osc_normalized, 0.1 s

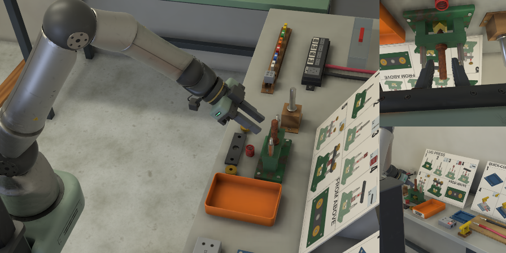R 326 -510 126, 0 -77 -63, 100 0 0, 31. Base. Camera -672 -725 1132, 66 26 -70, 29 -95 -8

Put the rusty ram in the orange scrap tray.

[-0.002, -0.023, 0.046, 0.000, 0.000, 0.000, 0.44, 0.000, 0.000, 0.000]
